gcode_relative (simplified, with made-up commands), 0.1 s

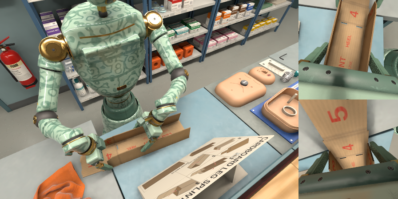R 486 -215 26, 3 34 -94, -99 11 1, 110. L 504 -58 59, -5 -57 -82, -99 11 -2, 101. Base. Camera 835 -177 722, -58 31 -75, 48 88 -2

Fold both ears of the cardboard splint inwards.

T1 G91 G1 X0.3 Y0.0 Z-0.2
T2 G91 G1 X0.0 Y0.0 Z0.0 A-0.2 B0.0 C0.0 S110.0
